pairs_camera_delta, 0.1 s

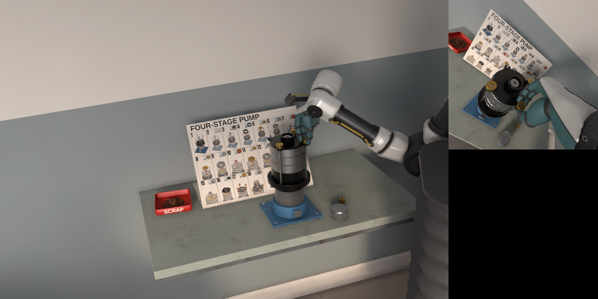R 251 -33 1432, 8 90 42, -28 -38 88, 12, tips 13 32 124, 24 59 124, 6 59 125, -10 41 57, -22 41 51. Base. Camera 880, -9 -90 -43

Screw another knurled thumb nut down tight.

position x=-1 y=+0 z=+0 rotation rx=+2.4 ry=+24.1 rz=+10.8 grip=-12 thumb thumb_x=+6 thumb_y=+19 thumb_z=-7 index index_x=-2 index_y=-8 index_z=-3 middle middle_x=-1 middle_y=-10 middle_z=-4 ring ring_x=-1 ring_y=+0 ring_z=+0 little little_x=+0 little_y=+0 little_z=-1 | base forward=+0 left=+0 turn_left=+0.0
